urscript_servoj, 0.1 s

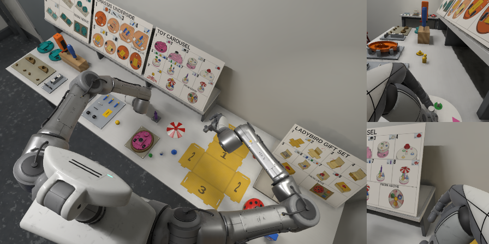R joints 42 72 -49 113 -128 40 -94, 604 -202 1043, 14 60 -79, 98 -22 0, 20, tips 16 25 122, 17 77 124, 7 47 80, -11 43 71. L joints 80 30 -118 66 -129 68 3, 740 269 848, 61 0 -79, 0 -100 0, 0, tips 17 -39 134, 17 -62 135, 7 -47 77, -10 -43 69. Torso joints 825. Base. Camera 54 -218 2015, 46 12 -88, 33 -94 4
servoj([0.7369, 1.2591, -0.8514, 1.9787, -2.2332, 0.6948, -1.6366]) # right
rq_move(206) # right
set_thumb([0.016, 0.025, 0.122]) # right
set_index([0.017, 0.077, 0.124]) # right
set_middle([0.007, 0.047, 0.080]) # right
set_ring([-0.011, 0.043, 0.071]) # right
servoj([1.3908, 0.5177, -2.0607, 1.1455, -2.2577, 1.1802, 0.0509]) # left
rq_move(255) # left
set_thumb([0.017, -0.039, 0.134]) # left
set_index([0.017, -0.062, 0.135]) # left
set_middle([0.007, -0.047, 0.077]) # left
set_ring([-0.010, -0.043, 0.069]) # left
set_torso([0.825])
set_base([0.000, 0.000, 0.0000])

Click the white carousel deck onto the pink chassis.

rq_move(204) # right
set_thumb([0.015, 0.026, 0.122]) # right
set_index([0.017, 0.076, 0.124]) # right
servoj([1.3964, 0.5215, -2.0604, 1.1540, -2.2558, 1.1838, 0.0513]) # left
set_thumb([0.017, -0.045, 0.132]) # left
set_index([0.018, -0.056, 0.133]) # left
set_middle([0.007, -0.047, 0.074]) # left
set_ring([-0.010, -0.043, 0.066]) # left
